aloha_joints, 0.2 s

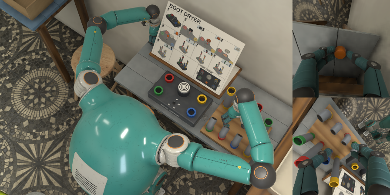R joints 101 104 -65 128 108 -89 -92, 379 -327 204, 0 0 -100, -78 63 0, 50, tips 0 -34 146, 12 33 147, -12 33 146. L joints 94 63 -78 71 -83 73 35, 607 287 20, 1 -10 -99, 99 11 0, 28, tips 0 22 143, 12 -23 145, -12 -23 145. Torso joints 405. Base. Camera -292 -485 1701, 31 32 -89, 63 -77 -6
[1.640, 1.091, -1.353, 1.247, -1.457, 1.275, 0.606, 0.22, 0.000, 0.022, 0.143, 0.012, -0.023, 0.145, -0.012, -0.023, 0.145, 1.762, 1.814, -1.129, 2.231, 1.888, -1.553, -1.603, 0.40, 0.000, -0.034, 0.146, 0.012, 0.033, 0.147, -0.012, 0.033, 0.146, 0.405, 0.000, 0.000, 0.000]

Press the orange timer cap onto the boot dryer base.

[1.639, 1.092, -1.353, 1.249, -1.457, 1.274, 0.607, 0.30, 0.000, 0.028, 0.145, 0.012, -0.027, 0.146, -0.012, -0.027, 0.147, 1.761, 1.814, -1.129, 2.231, 1.888, -1.553, -1.603, 0.40, 0.000, -0.034, 0.146, 0.012, 0.032, 0.146, -0.012, 0.032, 0.146, 0.405, 0.000, 0.000, 0.000]
